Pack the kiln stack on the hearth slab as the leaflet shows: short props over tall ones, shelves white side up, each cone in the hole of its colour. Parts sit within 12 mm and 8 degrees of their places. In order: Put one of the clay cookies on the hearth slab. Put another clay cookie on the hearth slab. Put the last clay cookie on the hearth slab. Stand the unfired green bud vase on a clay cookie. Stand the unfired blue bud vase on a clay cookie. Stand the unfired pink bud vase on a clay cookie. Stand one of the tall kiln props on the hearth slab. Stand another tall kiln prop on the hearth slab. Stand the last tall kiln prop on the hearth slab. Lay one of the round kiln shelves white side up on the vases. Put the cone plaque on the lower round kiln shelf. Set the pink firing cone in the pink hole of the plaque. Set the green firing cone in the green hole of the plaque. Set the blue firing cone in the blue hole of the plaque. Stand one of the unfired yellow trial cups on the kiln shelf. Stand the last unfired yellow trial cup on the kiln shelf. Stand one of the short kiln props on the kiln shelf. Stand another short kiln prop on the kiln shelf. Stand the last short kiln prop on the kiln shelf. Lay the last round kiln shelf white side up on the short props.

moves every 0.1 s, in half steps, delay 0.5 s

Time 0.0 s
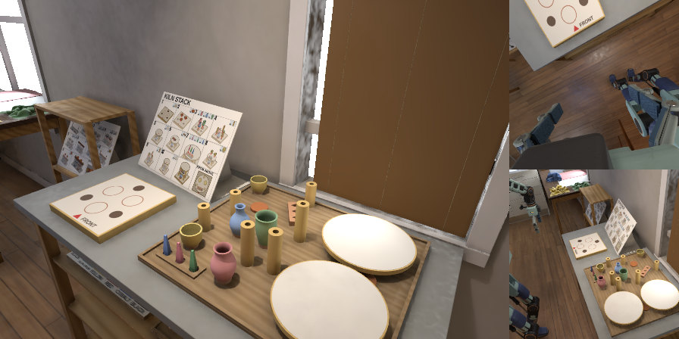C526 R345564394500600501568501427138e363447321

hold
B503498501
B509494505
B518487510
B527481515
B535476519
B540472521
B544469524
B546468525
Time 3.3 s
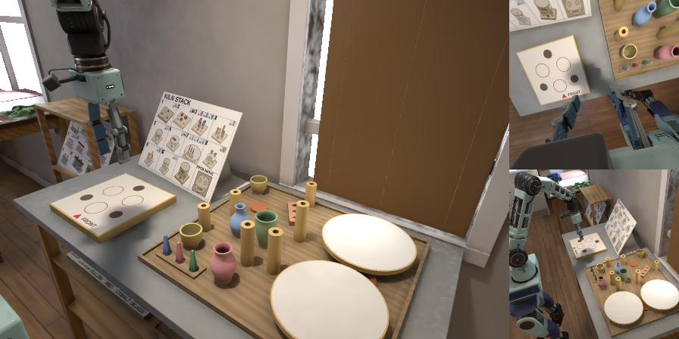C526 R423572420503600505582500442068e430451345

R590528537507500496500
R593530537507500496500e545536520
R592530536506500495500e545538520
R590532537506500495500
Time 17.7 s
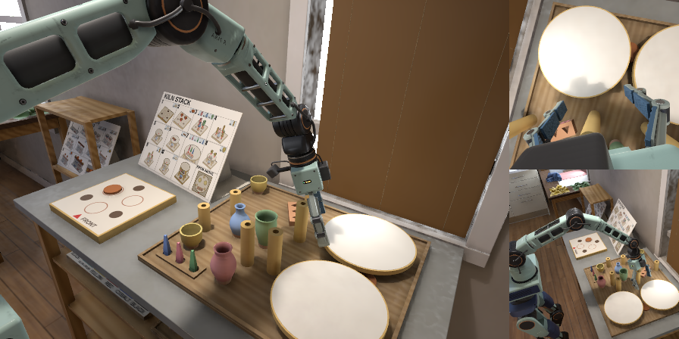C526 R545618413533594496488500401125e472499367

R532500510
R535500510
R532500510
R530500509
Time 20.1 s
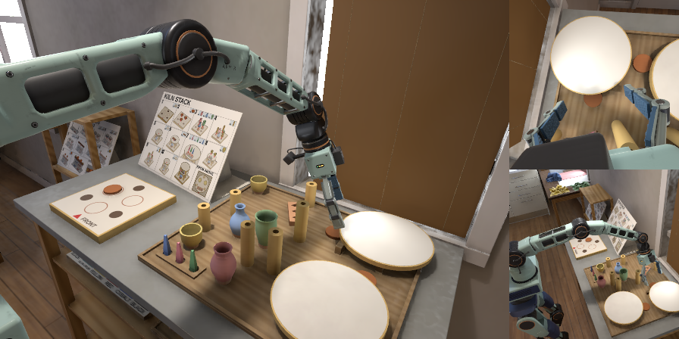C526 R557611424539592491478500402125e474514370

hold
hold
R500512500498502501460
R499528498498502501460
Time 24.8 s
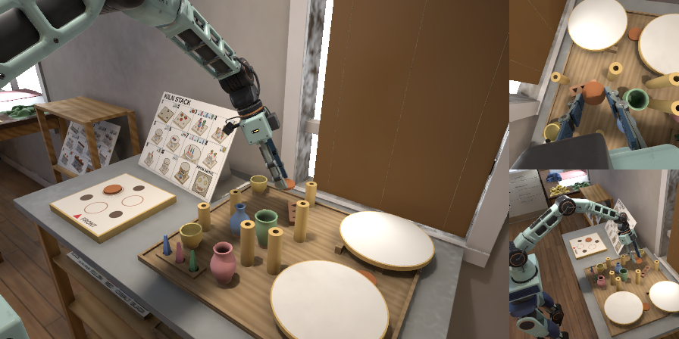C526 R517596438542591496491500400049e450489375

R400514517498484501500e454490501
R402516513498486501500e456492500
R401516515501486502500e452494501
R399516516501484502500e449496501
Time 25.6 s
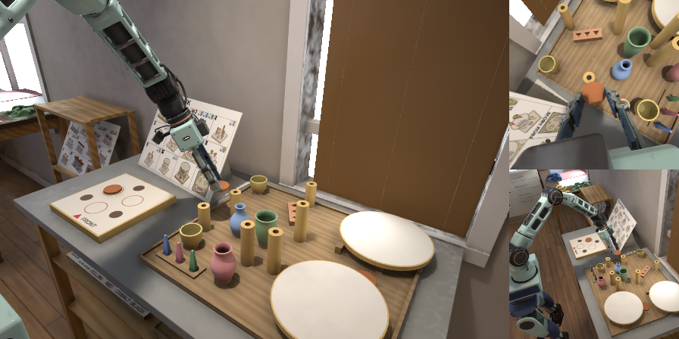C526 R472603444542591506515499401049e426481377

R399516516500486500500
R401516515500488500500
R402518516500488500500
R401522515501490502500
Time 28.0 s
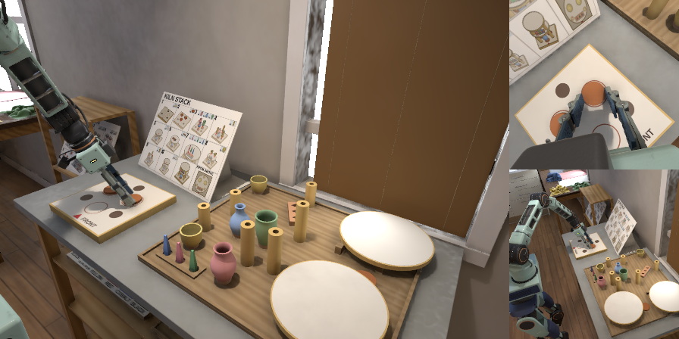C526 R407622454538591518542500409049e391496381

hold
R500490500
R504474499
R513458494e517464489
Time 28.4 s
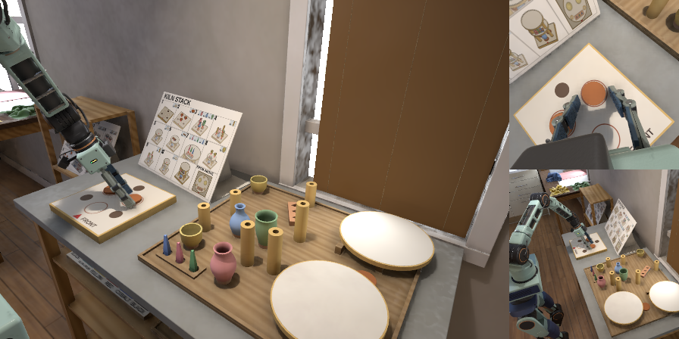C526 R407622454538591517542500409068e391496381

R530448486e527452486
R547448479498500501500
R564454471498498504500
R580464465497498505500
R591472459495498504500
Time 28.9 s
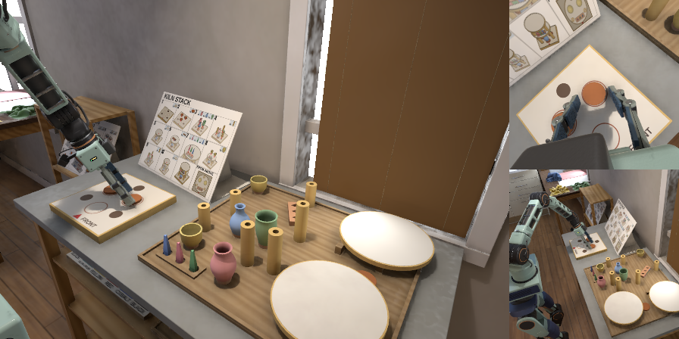C526 R408619454538591517542500409068e391494380

R594480456495498504500
R595486458495498507500
R598488458495498507500
R597490457495498507500
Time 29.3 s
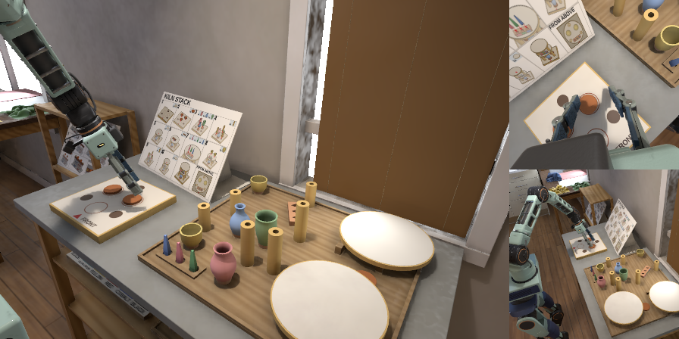C526 R418608449536591518543500410068e399482376

R594490457495498507500
R597488457495498507500
R595488458495498507500
R597490457496498508500
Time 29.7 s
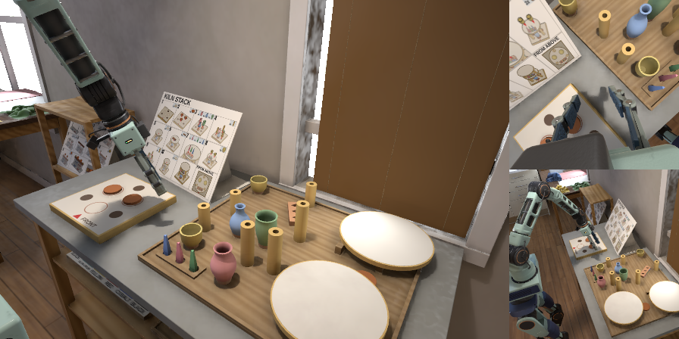C526 R438603440532593516545499411068e412473371

R595490455496496508500e586492463
R598490456495496507500e585496461
R595488458495498507500
R595490458496498508500
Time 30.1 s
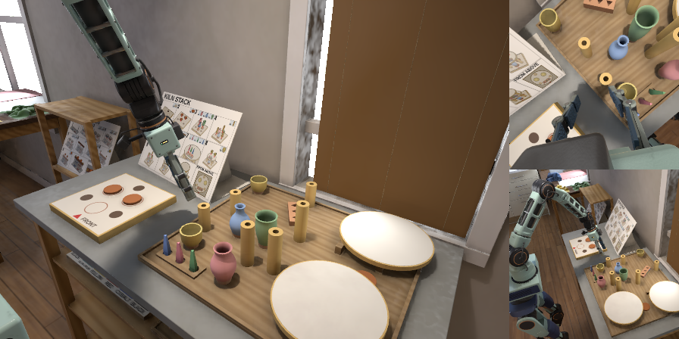C526 R459601431528595513546499411068e428468366

R595490458496496508500
R597490457496496508500
R595490458496496508500
R595490458495498507500
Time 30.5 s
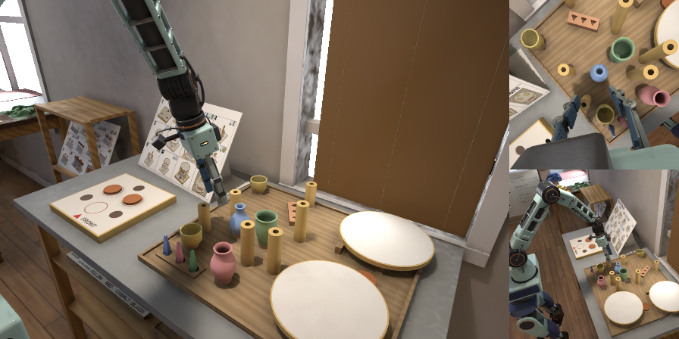C526 R481598421522597511549499413068e446465358

R597490457495498507500
R597490457496496508500
R597490457498496507500
R597490457497498505500
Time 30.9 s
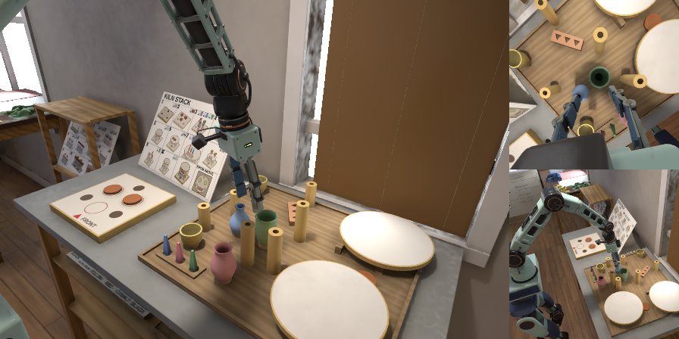C526 R502596412516598508551499414068e462467349

R595492458497498505500e551544474
R595496458497498505500e551550476
R591506459495498504500e547556485
R579518466497498503500e541560493
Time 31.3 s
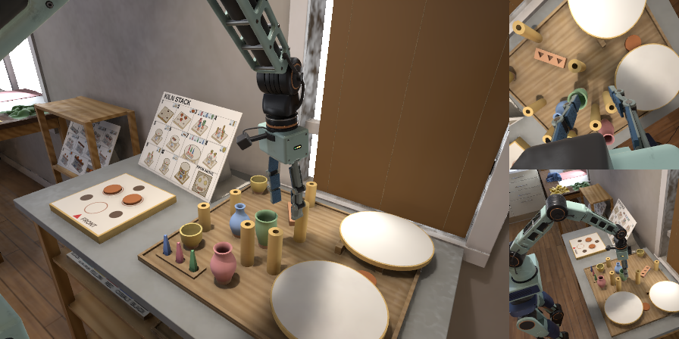C526 R524594402510599505553499416068e475472341

R565532472498498501500
R556542474498498501500
R546554480498498501500
R533568486498498501500
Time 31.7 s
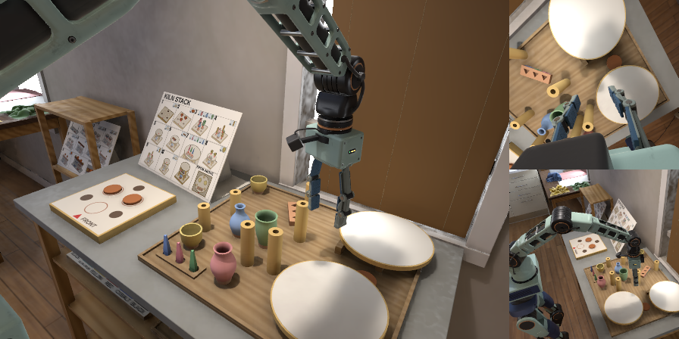C526 R545592392505600503555500417068e486482336

R521570491498498501500
R510560497498500501500
R504540499
R501520502
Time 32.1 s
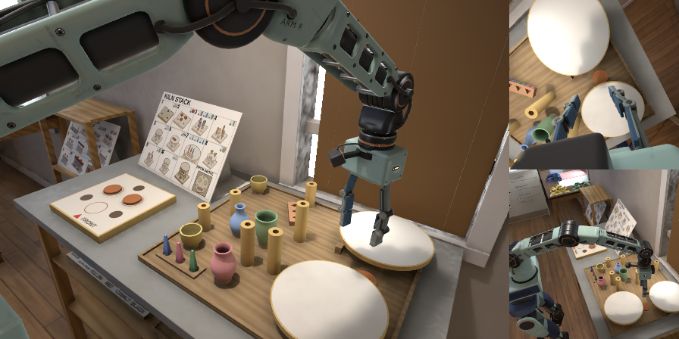C526 R560598385502600501556500417068e494496334

R501504502
hold
hold
R503512500
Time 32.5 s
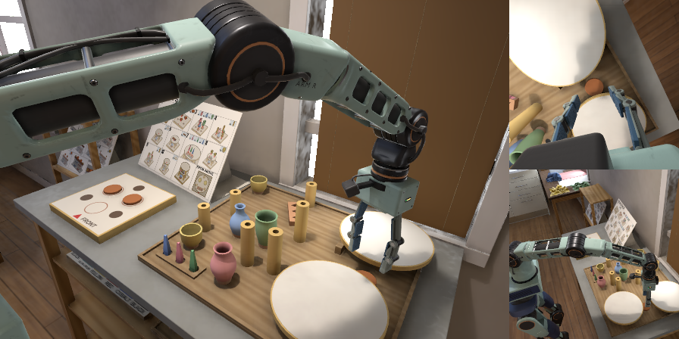C526 R566612383499600500557500418068e498511336

R504526502
R503538503
R501540502502498499500
R502534499
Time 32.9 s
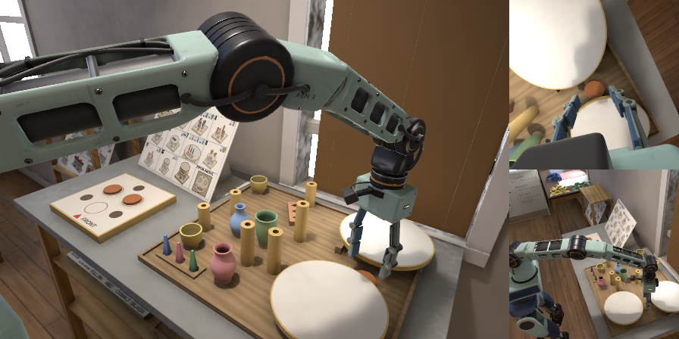C526 R566615383500600499557500418068e499513337

R502524499
R500514500
R500506500
R500502500
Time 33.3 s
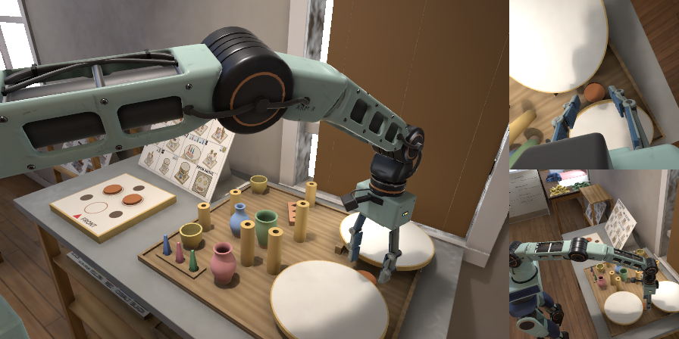C526 R566620383500600499557500418068e499518338

hold
hold
hold
R500500500500500500474
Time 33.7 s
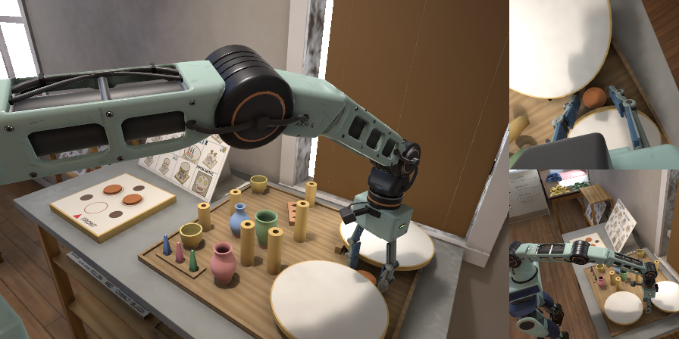C526 R566626383500600500558500418068e499521338

hold
hold
hold
hold
hold
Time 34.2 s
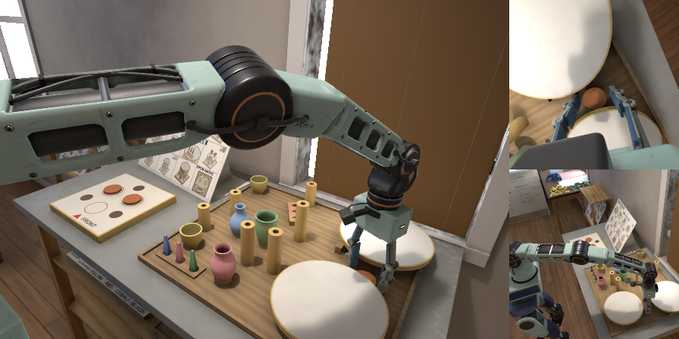C526 R566626383500600500558500418068e499522338

hold
hold
R506496501500486500500
R510494500500472500500
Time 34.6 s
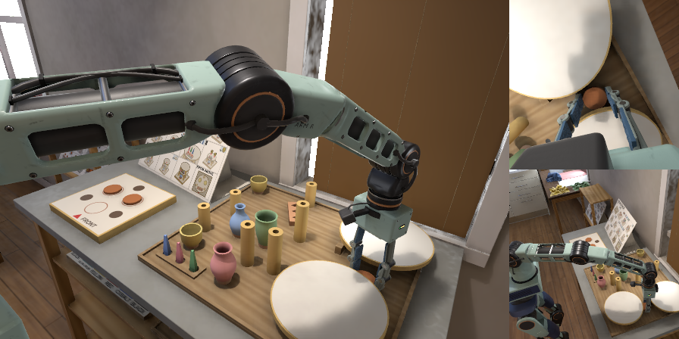C526 R566626383500600500558500418052e499522338

R516496500500468500500
R519500498500468500500
R522500498500478500500
R522500495500490500500
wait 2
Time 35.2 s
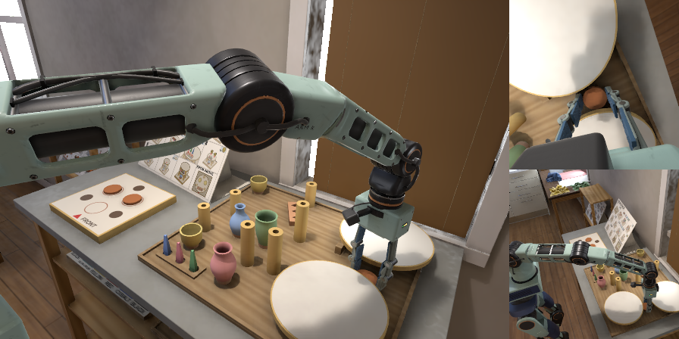C526 R568625383500600500566500425052e500523338

hold
R500482500
R500462500
R496438501
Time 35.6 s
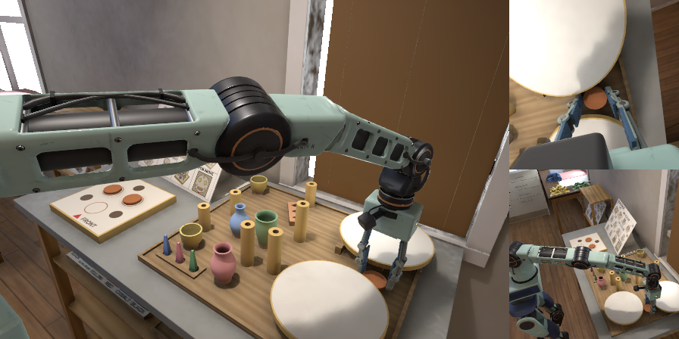C526 R572625383500600500578500437052e499532339

R487424503
R478420505
R471426509500502503500
R462434513
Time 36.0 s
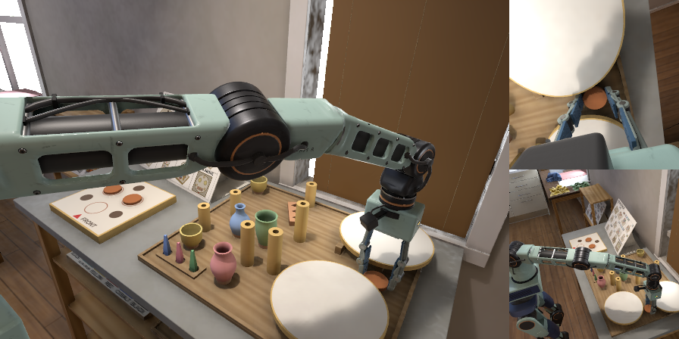C526 R572624383500600500578500437052e499531339

R452444517500502500500
R441456520500502500500e480428491
R434464523500502503500
R425478525500504503500
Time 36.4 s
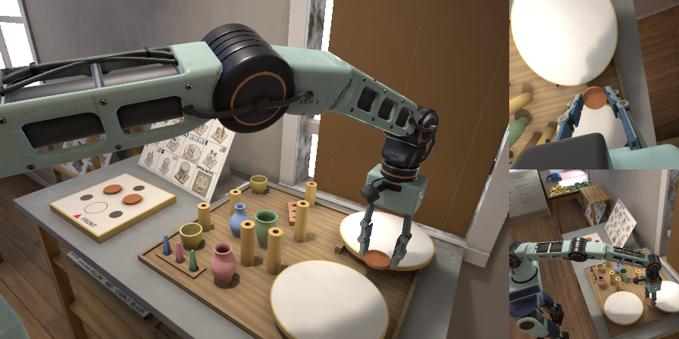C526 R570609383501600500578499437052e499514337

R418488529
R409494531500504500500
R403500533
R400504533498504501500
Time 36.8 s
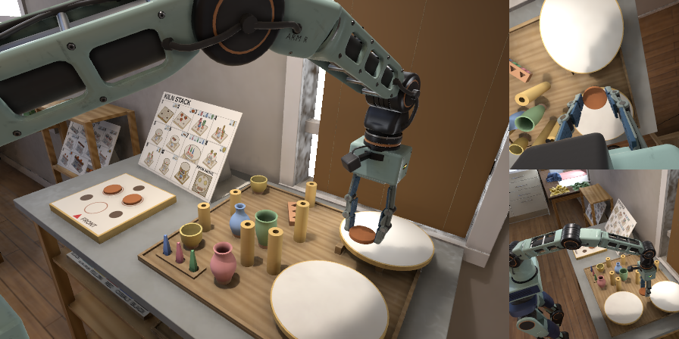C526 R559596387501600500577499436052e494496335

R400504533498504501500
R401502535500504503500
R401502535501504502500
R401502535500504500500e464476519
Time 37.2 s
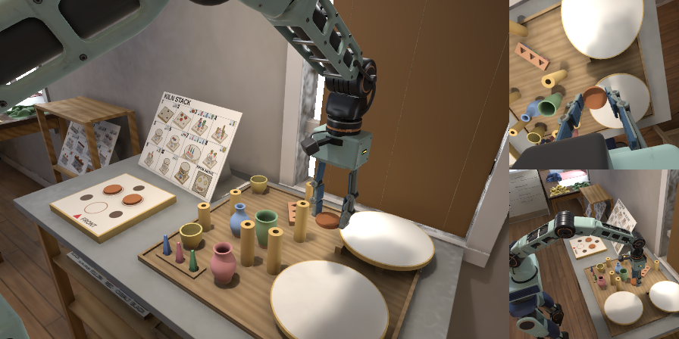C526 R541593393501600500575500434052e487483336

R403504533498504501500
R400504533498506501500
R403502533500506500500
R399502534501504502500
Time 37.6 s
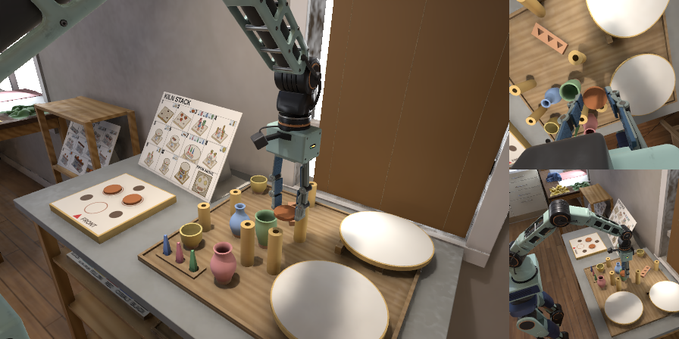C526 R519594401501600500573500432052e478475341

R401504535501504502500
R403504533500504500500
R401504535500504500500
R400502533500504500500
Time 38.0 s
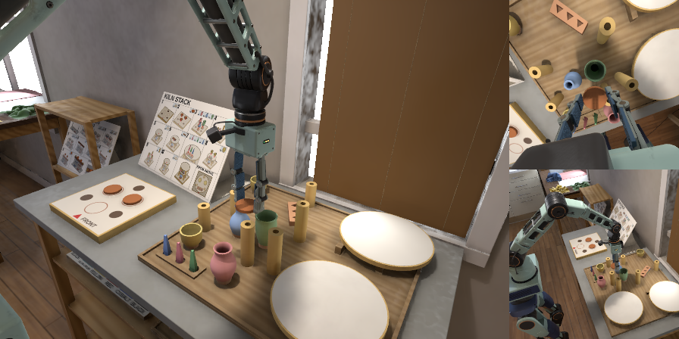C526 R497595408501600500570499429052e469470346

R400504533500506500500
R401504535
R401504535500504503500e463508528
R401502535501504502500e460510527
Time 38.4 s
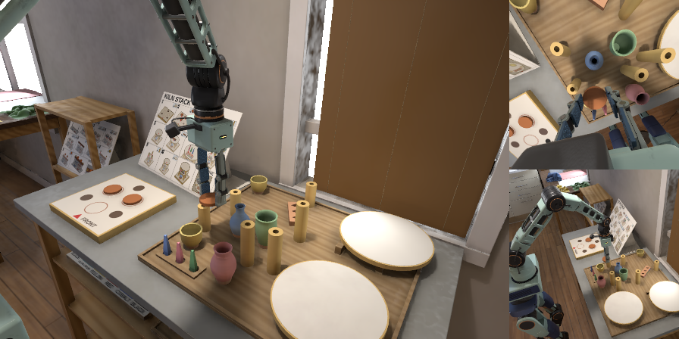C526 R475595416501600500568500426052e459467352

R404504535500504500500e455510527
R401504535500504500500e452514529
R401504535501504502500e452514529
R400504533501504502500e450516528
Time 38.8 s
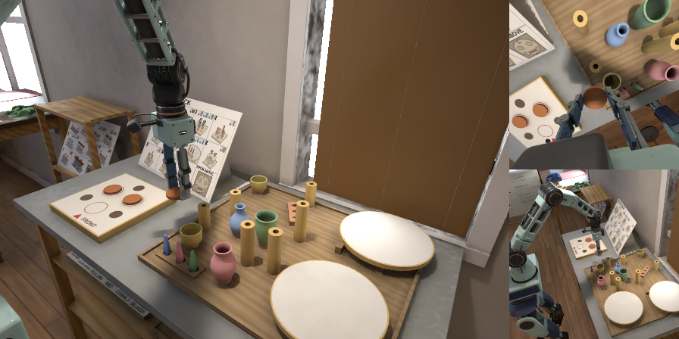C526 R453596423501600500565499424052e448467359

R402506532e450520528
R403512533500504500500e449528529
R407518532e450532531
R415528529503502500500e453536531
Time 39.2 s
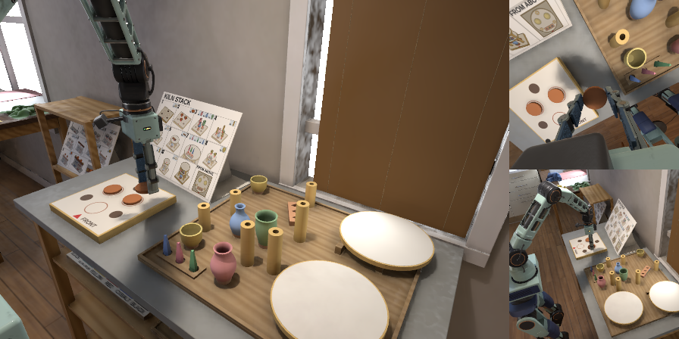C526 R431597431501600500562499422052e438470366

R428538526503502500500
R444550520
R459556516501502502500
R474556509
